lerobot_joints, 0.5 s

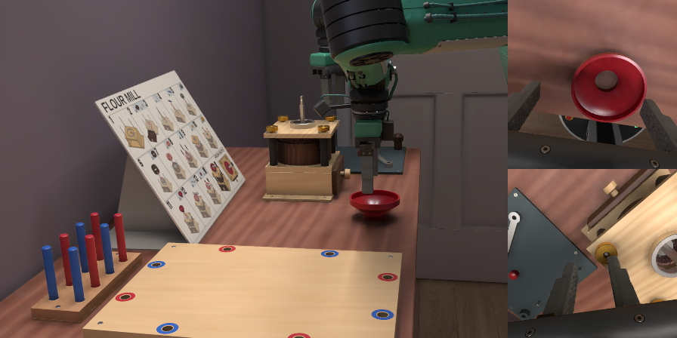R joints 114 35 -119 115 -78 69 105, 511 -138 989, 0 1 -100, 54 84 0, 33. L joints 93 41 -112 130 -101 74 -91, 407 147 891, 0 0 -100, -1 -100 0, 110. Torso joints 638. Base. Camera 318 1379 1253, 24 -93 -26, -97 -24 -6
{"right_j1.pos": 113.9, "right_j2.pos": 35.0, "right_j3.pos": -118.6, "right_j4.pos": 114.7, "right_j5.pos": -77.5, "right_j6.pos": 69.1, "right_j7.pos": 105.1, "right_grip.pos": 30, "left_j1.pos": 93.4, "left_j2.pos": 41.4, "left_j3.pos": -111.7, "left_j4.pos": 130.1, "left_j5.pos": -100.8, "left_j6.pos": 73.8, "left_j7.pos": -90.9, "left_grip.pos": 100, "t1.pos": 637.8, "forward.pos": 0.0, "left.pos": 0.0, "turn_left.pos": 0.0}

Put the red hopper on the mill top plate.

{"right_j1.pos": 113.2, "right_j2.pos": 41.6, "right_j3.pos": -118.4, "right_j4.pos": 118.5, "right_j5.pos": -80.0, "right_j6.pos": 71.0, "right_j7.pos": 64.2, "right_grip.pos": 30, "left_j1.pos": 91.9, "left_j2.pos": 37.4, "left_j3.pos": -111.1, "left_j4.pos": 129.3, "left_j5.pos": -101.8, "left_j6.pos": 73.7, "left_j7.pos": -87.4, "left_grip.pos": 100, "t1.pos": 637.5, "forward.pos": 0.0, "left.pos": 0.0, "turn_left.pos": 0.0}
